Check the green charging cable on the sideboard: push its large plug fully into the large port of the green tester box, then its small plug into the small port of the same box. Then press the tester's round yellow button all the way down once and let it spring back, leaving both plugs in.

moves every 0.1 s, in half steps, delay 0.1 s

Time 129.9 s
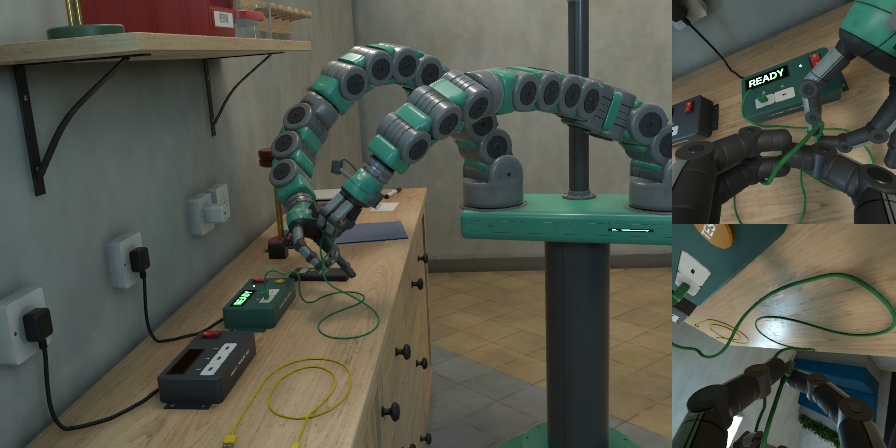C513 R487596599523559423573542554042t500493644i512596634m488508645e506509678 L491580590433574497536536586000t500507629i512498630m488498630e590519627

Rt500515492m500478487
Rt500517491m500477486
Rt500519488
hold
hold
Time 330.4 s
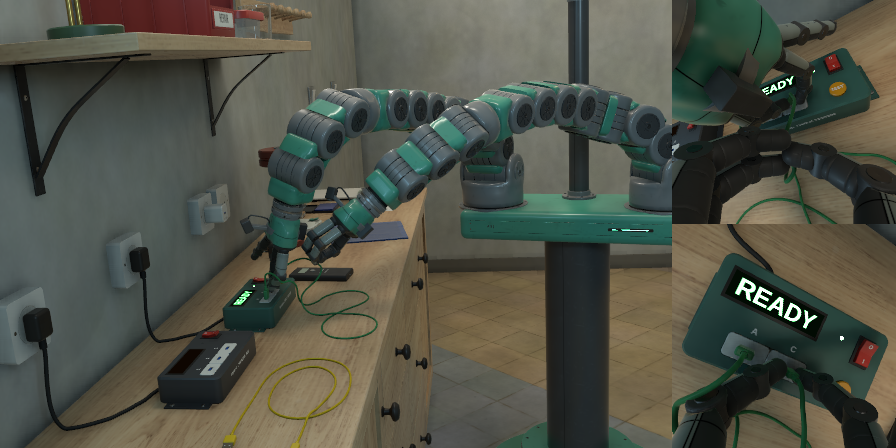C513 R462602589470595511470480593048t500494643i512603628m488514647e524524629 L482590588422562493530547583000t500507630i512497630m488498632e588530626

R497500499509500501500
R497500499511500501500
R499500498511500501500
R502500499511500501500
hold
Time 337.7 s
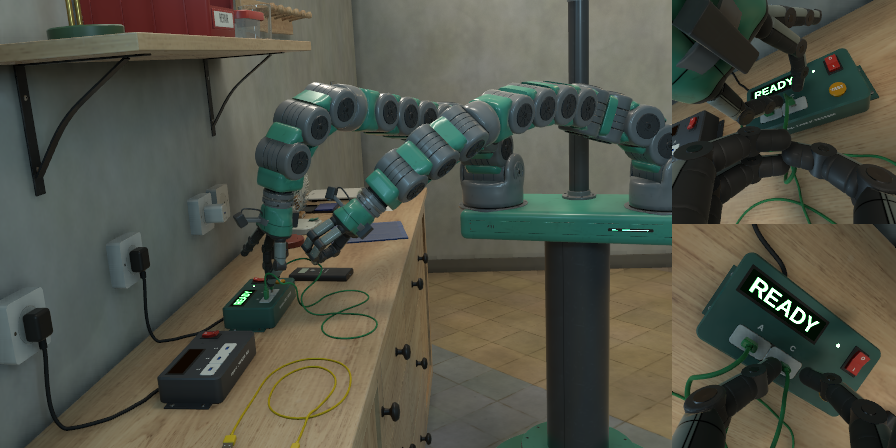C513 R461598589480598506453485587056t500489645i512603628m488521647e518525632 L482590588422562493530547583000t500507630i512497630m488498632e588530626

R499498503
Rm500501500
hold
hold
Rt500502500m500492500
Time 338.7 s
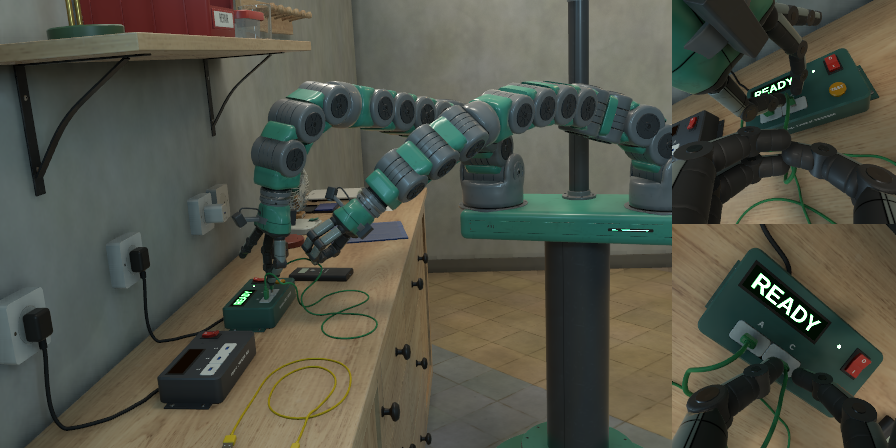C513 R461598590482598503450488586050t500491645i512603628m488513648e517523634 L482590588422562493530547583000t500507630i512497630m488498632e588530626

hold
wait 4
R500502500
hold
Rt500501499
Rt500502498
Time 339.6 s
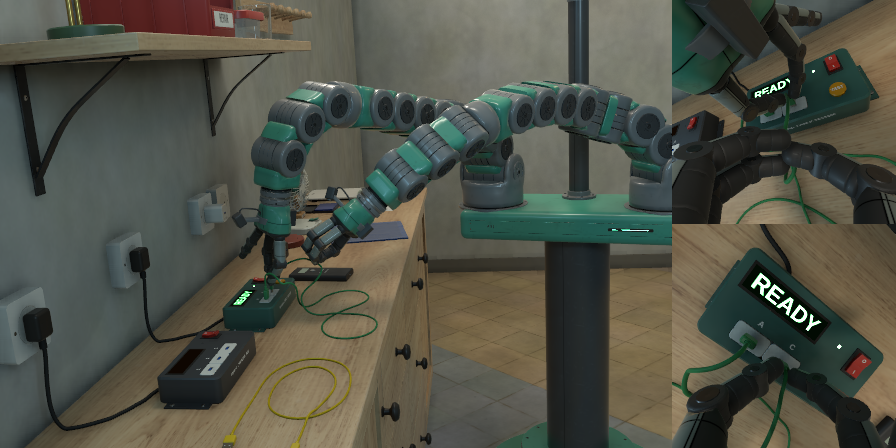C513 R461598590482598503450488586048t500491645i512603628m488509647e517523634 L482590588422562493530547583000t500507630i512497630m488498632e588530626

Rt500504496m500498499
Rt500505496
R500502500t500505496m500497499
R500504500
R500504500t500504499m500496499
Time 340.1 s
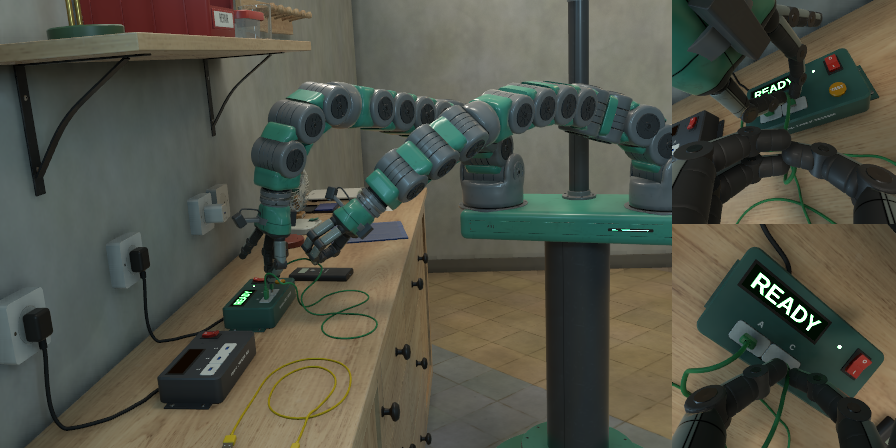C513 R461598590482598503450488586045t500494642i512603628m488509647e517523634 L482590588422562493530547583000t500507630i512497630m488498632e588530626

R500506500t500503501m500495499
Rt500503502m500494499
R500506500
hold
R498508501t500495501m500497498
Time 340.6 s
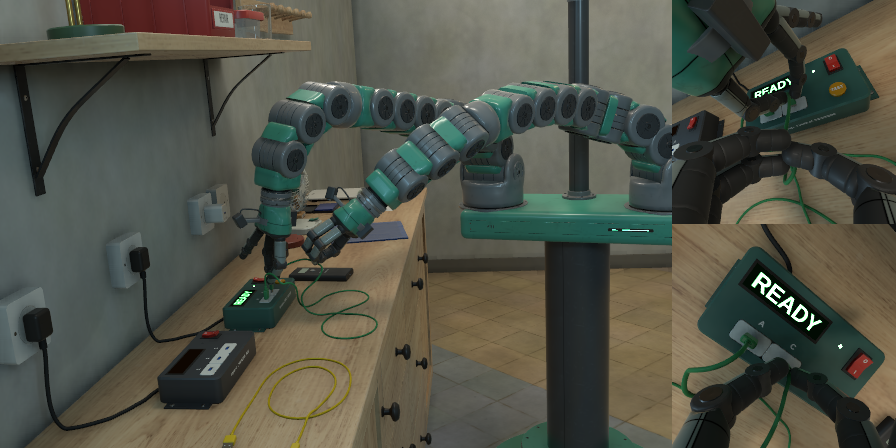C513 R462598590482598503450489586044t500495644i512603628m488510648e517523634 L482590588422562493530547583000t500507630i512497630m488498632e588530626

Rt500494499m500495496
Rt500494498m500494496
Rt500496497m500494496
Rt500500498m500496498
Rt500505500m500498501
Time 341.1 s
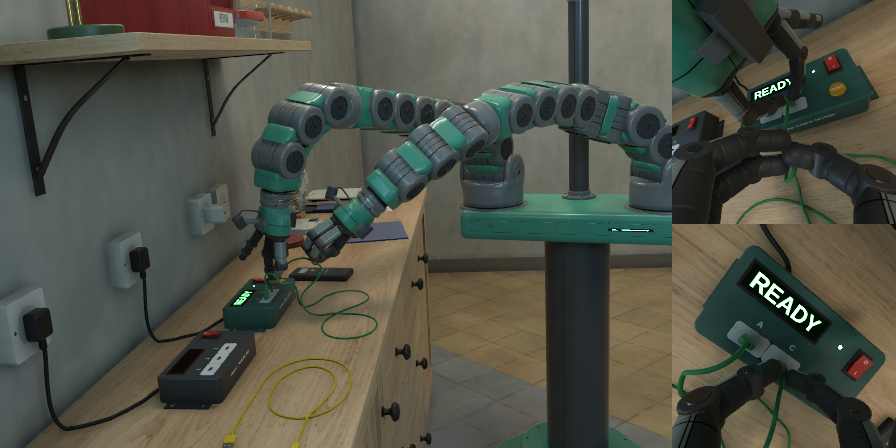C513 R461599590482598503450488586048t500490641i512603628m488506644e517524634 L482590588422562493530547583000t500507630i512497630m488498632e588530626

hold
Rt500504503m500497500
Rt500510500m500494498
Rt500513497m500491496
Rm500487493
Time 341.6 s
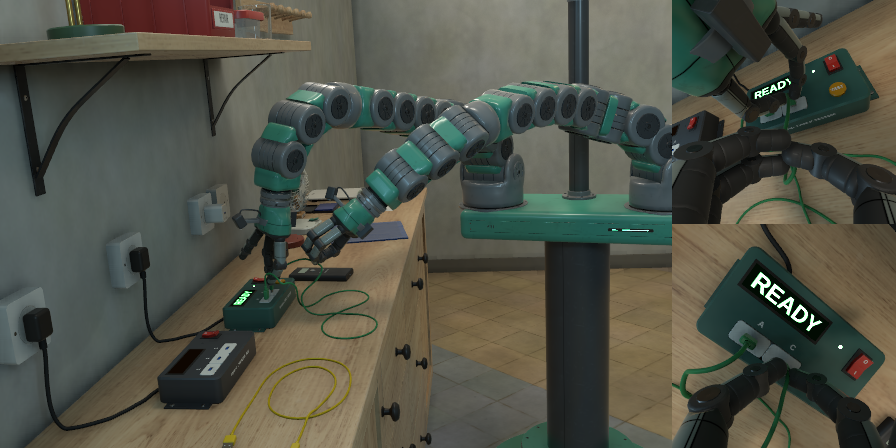C513 R462598590482598503450489586044t500495644i512603628m488509647e517524634 L482590588422562493530547583000t500507630i512497630m488498632e588530626

Rm500483491
Rm500480489
Rm500477488 L500500500
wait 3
R500508500
hold
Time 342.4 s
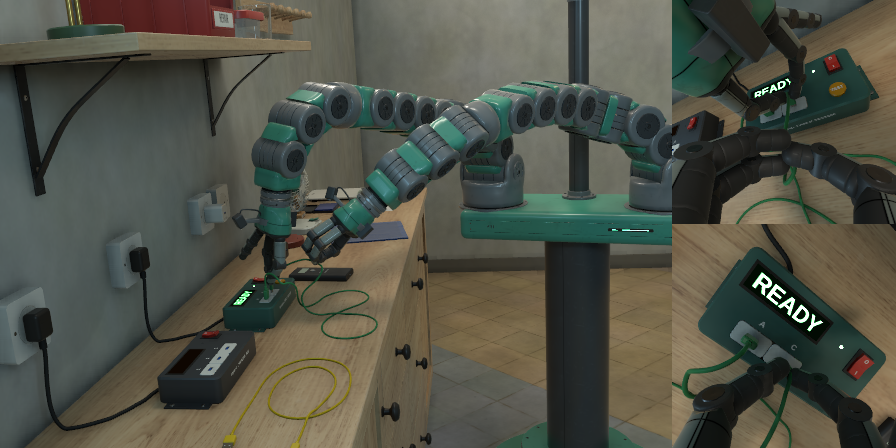C513 R462598590482598503450489586043t500496644i512603628m488510647e517523634 L482590588422562493530547583000t500507630i512497630m488498632e588530626

R499510498
R499512498
R500514500m500493497
R500516500m500488494
R498516501m500483491
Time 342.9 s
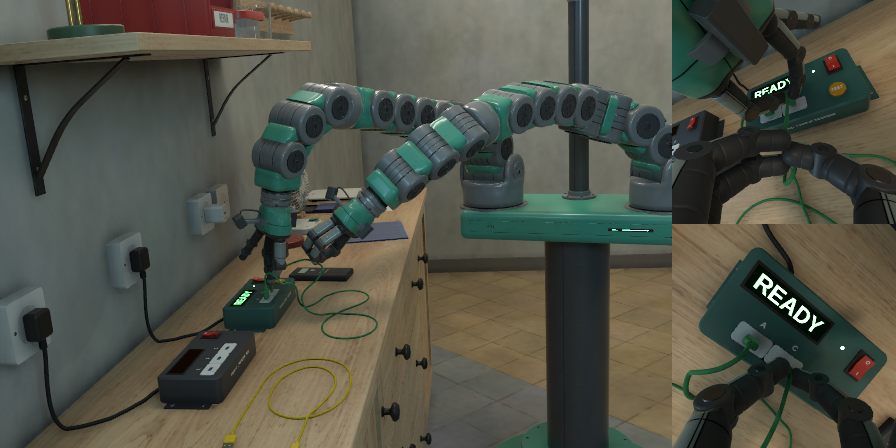C513 R462598589482598503450488586043t500497644i512603628m488511647e517524633 L482590588422562493530547583000t500507630i512497630m488498632e588530626

R499516503m500478489
R499516503
hold
hold
hold
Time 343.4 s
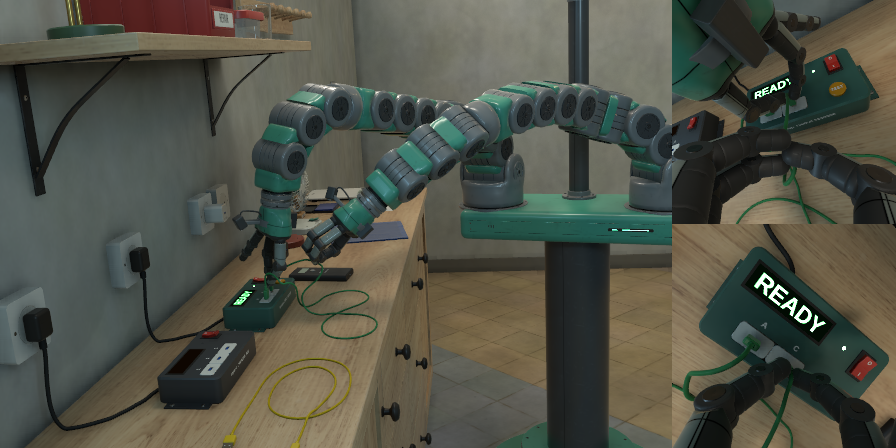C513 R462599589482598503450489586043t500497644i512603628m488511646e517524633 L482590588422562493530547583000t500507630i512497630m488498632e588530626

hold
R498516501
R500518500
R500520500
R500522500
R500522500
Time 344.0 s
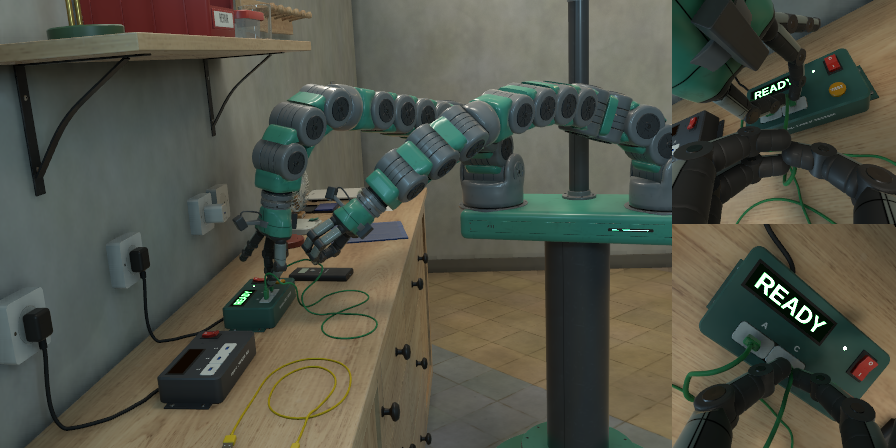C513 R462599589482598503450488586043t500497644i512603628m488511646e517525633 L482590588422562493530547583000t500507630i512497630m488498632e588530626

R500524500
R498524501
R498524501
R499524503
hold
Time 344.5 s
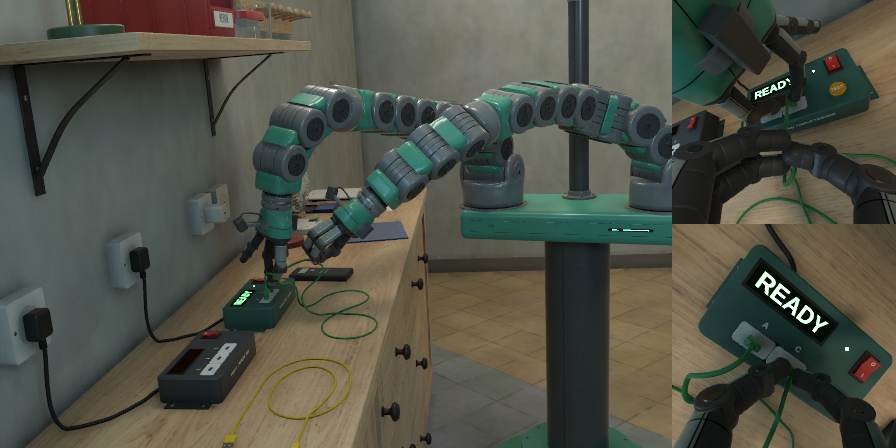C513 R462600589482598503450488586043t500497644i512603628m488511646e517525633 L482590588422562493530547583000t500507630i512497630m488498632e588530626

hold
hold
hold
R499520503
R499516503
R499512503
R499508503
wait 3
Rt500478505m500515500
Rt500471505m500512498
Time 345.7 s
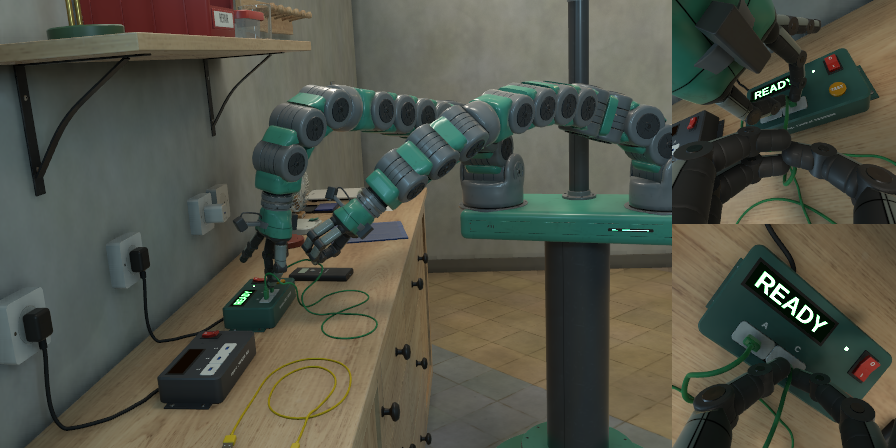C513 R462600589482598503450488586043t500497644i512603628m488511646e517525633 L482590588422562493530547583000t500507630i512497630m488498632e588530626

Rt500470505m500511497
Rt500475500m500512500
Rt500492498m500506502 L500500500
Rt500502496m500503503
Rt500510497m500499502
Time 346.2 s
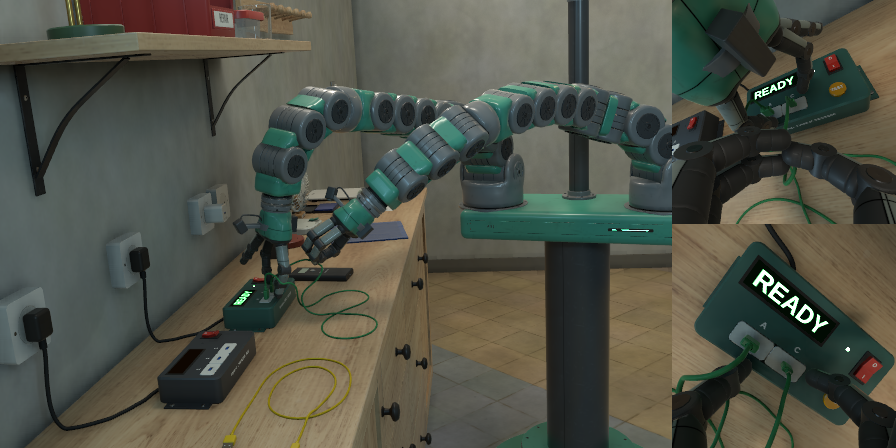C513 R462601589483598503450489586084t500464648i512603628m488526645e517525633 L482591588422562493530547583000t500507630i512497630m488498632e588530626

Rt500509499
Rt500506500
hold
Rt500502500
hold
Rt500501500 Lm500503498
R499494503t500501500 Lt500503499i500494501m500496499
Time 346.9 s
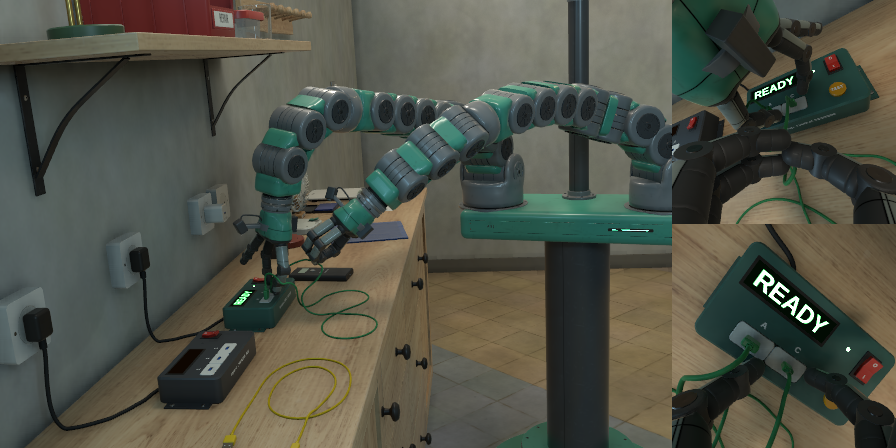C513 R462601589482598503450488586072t500475646i512603628m488525647e517525633 L482591588422562493530547583000t500507630i512497630m488498632e588530626

R499488504502500499500 Lt500513501i500483501m500484499
R498482507 Lt500521500i500478501m500480499
R499480509 Lt500518500i500480500m500478500
R498478513502500499500 Li500488500
R496476514504500499500
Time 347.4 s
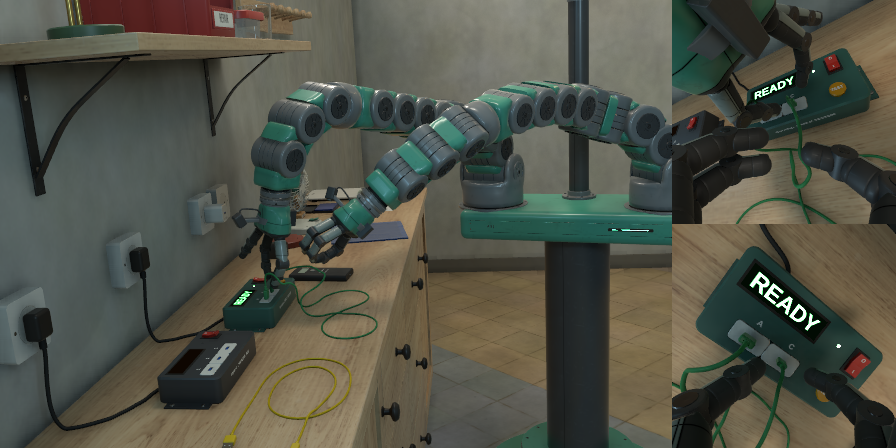C513 R461597591483598504450488586071t500476646i512603628m488525647e517523634 L482591588422562493530547583029t500525630i512478631m488480630e588530626

R494476519506502498500 Lt500502500
R493480523506502498500
R492484526506500498500
R495488529505500496500
R498494532505502496500 L507496502
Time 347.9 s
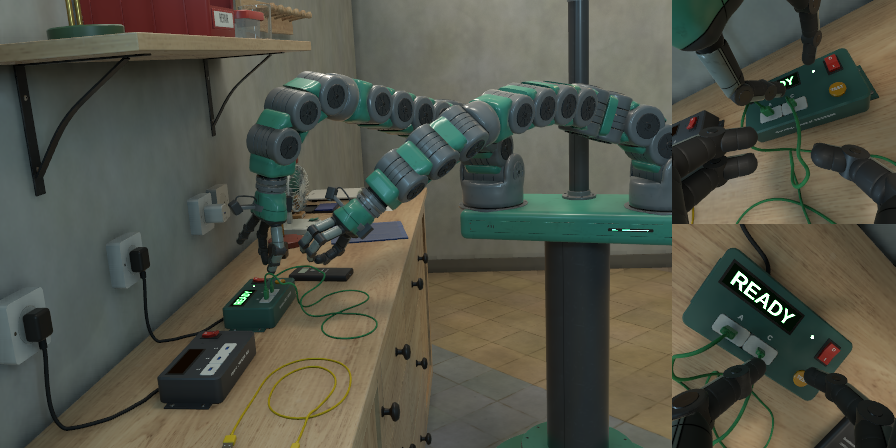C513 R460592596484598508450485585071t500476646i512603628m488525647e515521635 L482591588422562493530547583040t500529630i512472631m488472631e588530626

R501500534508502497500 L515492506
R505508534508502497500 L522488509
R507514532506500498500 L527486512
R506518530506500498500 L531482511
R505520526 L535478509
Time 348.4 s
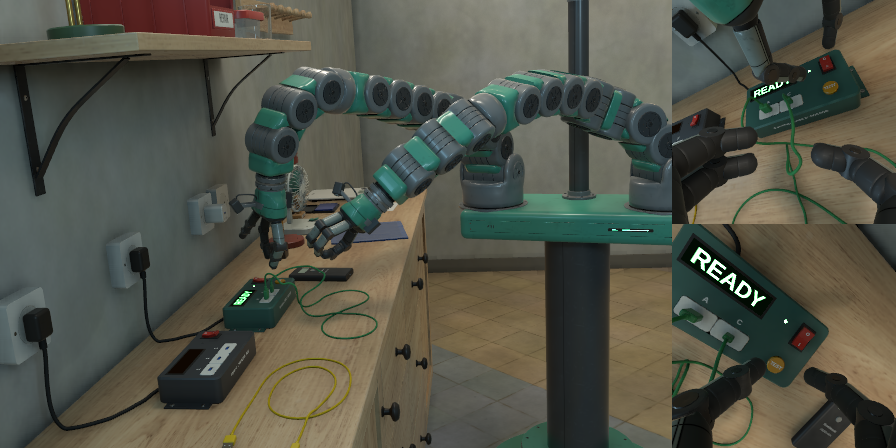C513 R461592605487598513451482585071t500476646i512603628m488525647e515516639 L487588590422562493530547583040t500529630i512472631m488472631e592524626

R503518522504502499500 L537476509
R505520520 L535478509
R503518514 L530482509
R501510510 L520484504
R502506506502500499500 L511494501
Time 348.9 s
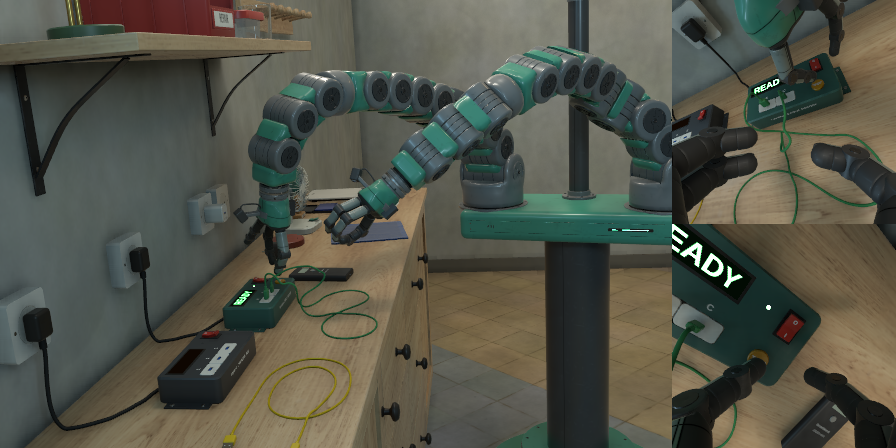C513 R462597611488598516451480585071t500476646i512603628m488525647e515514641 L496582592421561493530547583040t500529630i512472631m488472631e601513625

hold
hold
hold
R500504500
R500506500
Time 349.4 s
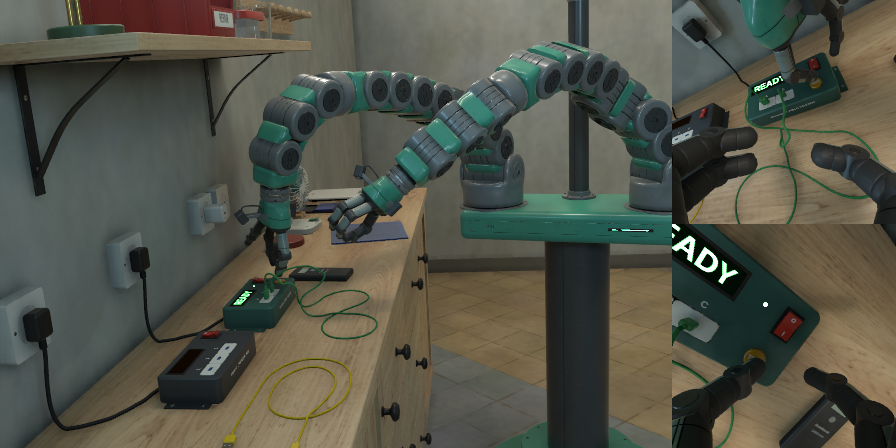C513 R462598611488598517451480585071t500476646i512603628m488525647e515514641 L497581592422562493530547583040t500529630i512472631m488472631e602512625

R500508500
R500510500
R500510500
R500510500
R500510500t500501500
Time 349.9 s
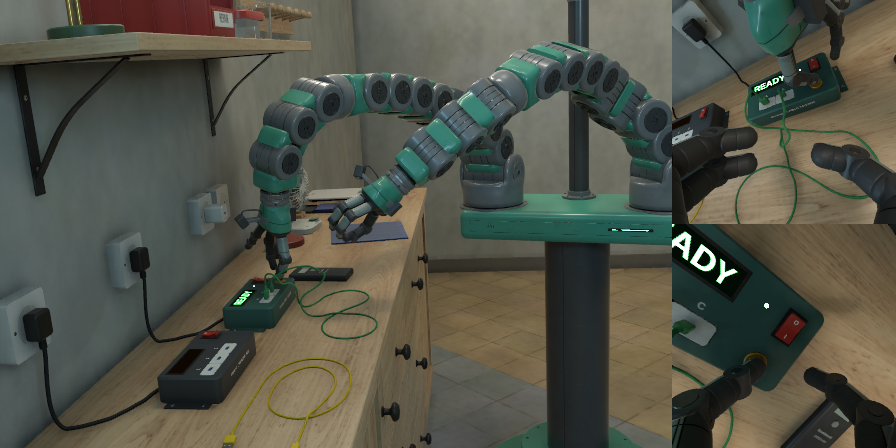C513 R462600611488598517451480585071t500476646i512603628m488525647e515515641 L497581592422562493530547583040t500529630i512472631m488472631e602512625

R500510500t500502499
R499512503t500503499
R499516503t500503498
R499518503t500501499
R499518504t500498501
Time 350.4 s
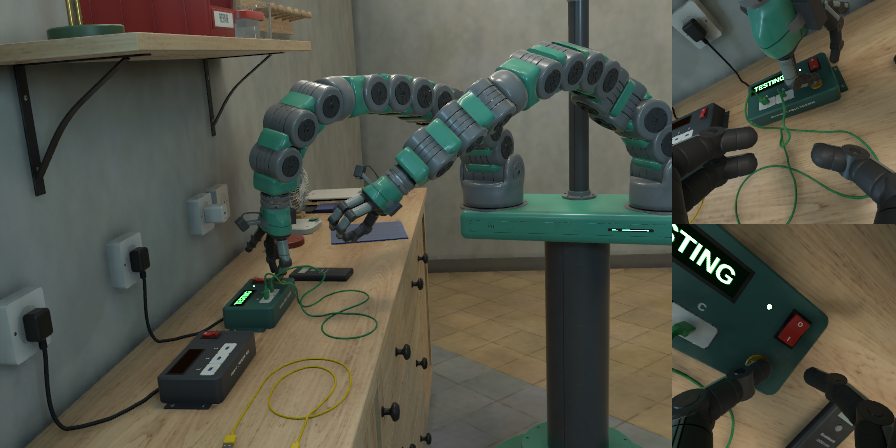C513 R462602611488598516451480585066t500482642i512603628m488525647e515516641 L497581592422562493530547583040t500529630i512472631m488472631e602512625

R501498502500500500500t500494504
Rt500489506
Rt500486507
R500504500t500486505
Rt500486504 L500500500
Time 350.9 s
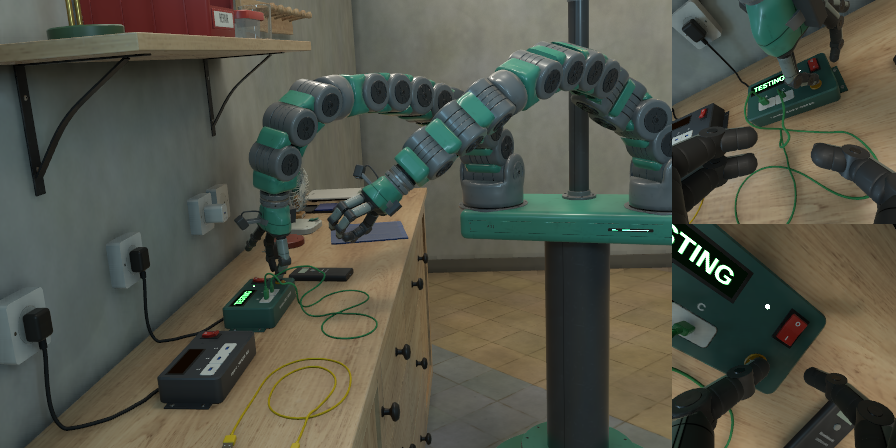C513 R462601611488598515451481585068t500479646i512603628m488525647e515516642 L497581592422562494530547583040t500529630i512472631m488472631e602512625

Rt500486502
R503508501503500501500t500486501
R503498501t500488499
R503488501t500491498
R500478500t500500497
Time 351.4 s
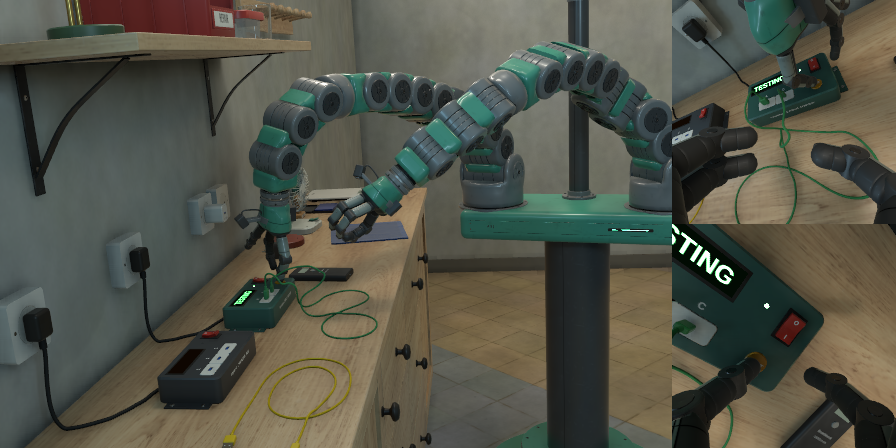C513 R462600611488598516451480585078t500469646i512603628m488525647e515515641 L497581592422562493530547583040t500529630i512472631m488472631e602512625

R500474500t500508498 L500500500
R500482500t500508500
Rt500506502
hold
Rt500501501
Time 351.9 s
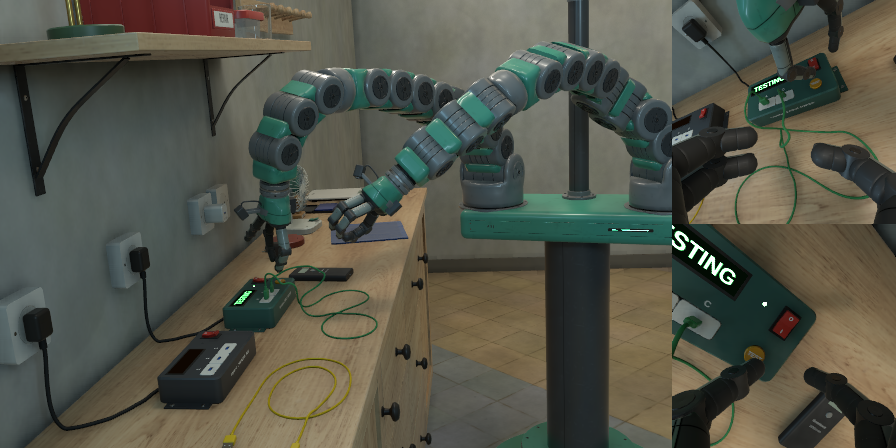C513 R462596611488598517451480585072t500475645i512603628m488525647e516513642 L497581592422562493530547583040t500529630i512472631m488472631e602512625

R502494499 L504498501
R511480496499504503500 L516490503
R521464493499506504500 L527480506
R529448492499508504500 L539470508
R535436492500508506500 L547466509
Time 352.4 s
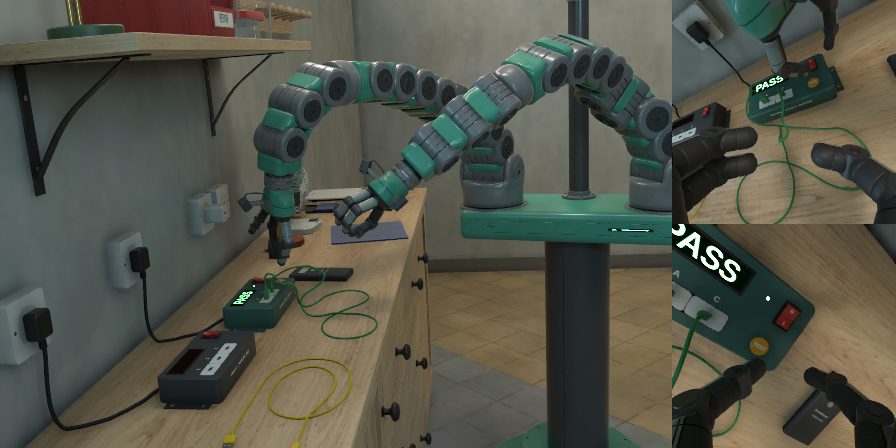C513 R465591611486598517454479586071t500476646i512603628m488525647e518510642 L501578593421562493530547583040t500529630i512472631m488472631e605509625

R537432490500508506500 L551468512
R535438490500508506500 L545466508
R527454493499508504500 L534478507
R518470496 L520482504
R506486498 L509492501
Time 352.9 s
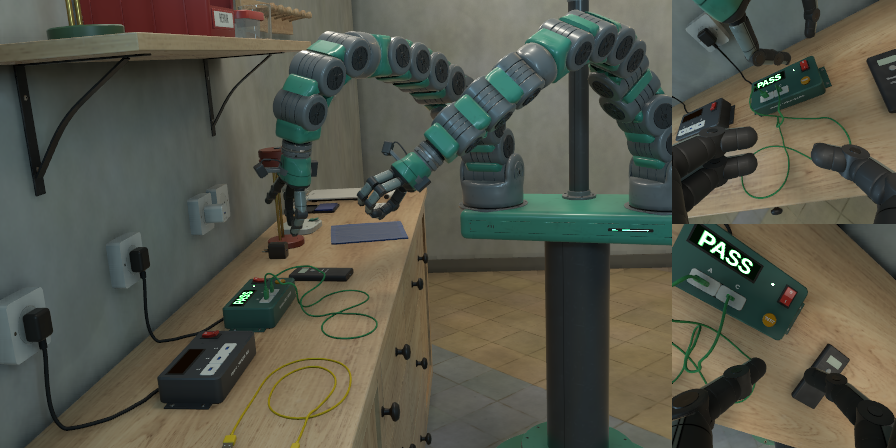C513 R473576608482597517462477590071t500476646i512603628m488525647e528498642 L512571595422562493530547583040t500529630i512472631m488472631e617498624

hold
hold
hold
R500500500
hold
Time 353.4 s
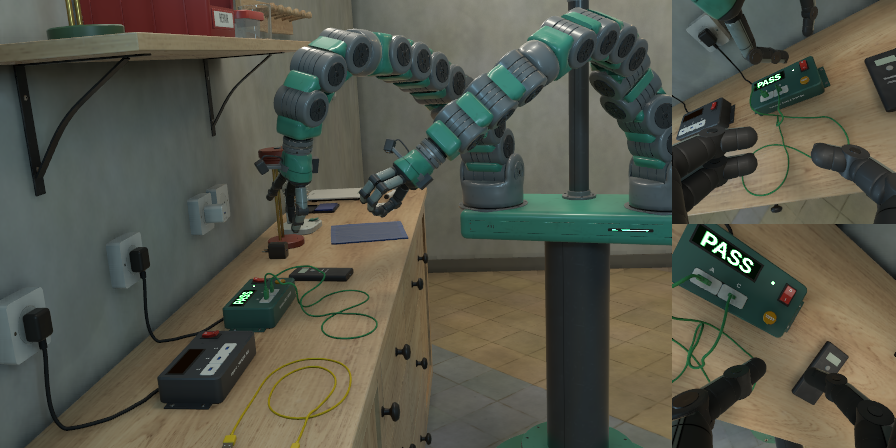C513 R474575608483597517462477590071t500476646i512603628m488525647e528497642 L513570596422562493530547583040t500529630i512472631m488472631e618497624

hold
hold
hold
hold
hold
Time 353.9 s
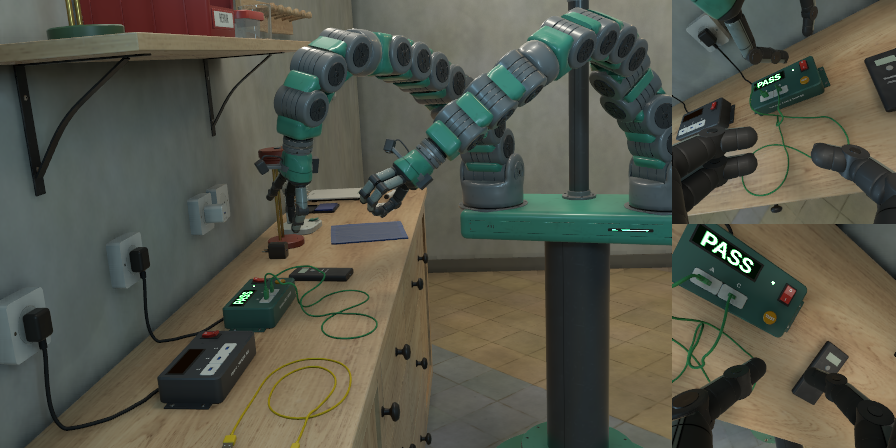C513 R474575608483597517462477590071t500476646i512603628m488525647e528497642 L513570596422562493530547583040t500529630i512472631m488472631e618497624

done
